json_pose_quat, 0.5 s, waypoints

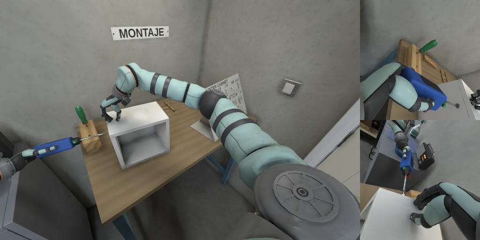R 603 -127 231, 0 0 -100, 64 77 0, 15, tips 11 26 103, 20 54 105, 5 54 105. L 634 82 177, -13 -99 -1, -86 11 50, 37, tips 14 -12 104, 18 -62 105, 3 -62 105. Base. Head -38 35. Camera 88 -53 582, 62 -50 -61, -61 -79 3
{"right": {"position": [0.603, -0.127, 0.231], "rotation": [0.001, 0.342, 0.940, 0.002], "gripper": 0.015, "thumb": [0.011, 0.026, 0.103], "index": [0.020, 0.054, 0.105], "middle": [0.005, 0.054, 0.105]}, "left": {"position": [0.634, 0.082, 0.177], "rotation": [0.632, 0.589, -0.395, 0.312], "gripper": 0.037, "thumb": [0.014, -0.012, 0.104], "index": [0.018, -0.062, 0.105], "middle": [0.003, -0.062, 0.105]}, "base": [0.000, 0.000, 0.000], "head": [-0.657, 0.611]}

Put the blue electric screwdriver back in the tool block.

{"right": {"position": [0.604, -0.128, 0.221], "rotation": [-0.003, 0.341, 0.940, -0.005], "gripper": 0.012, "thumb": [0.013, 0.028, 0.104]}, "left": {"position": [0.637, 0.090, 0.177], "rotation": [0.630, 0.591, -0.398, 0.308], "gripper": 0.022, "thumb": [0.016, -0.030, 0.101], "index": [0.017, -0.046, 0.102], "middle": [0.004, -0.054, 0.103]}}
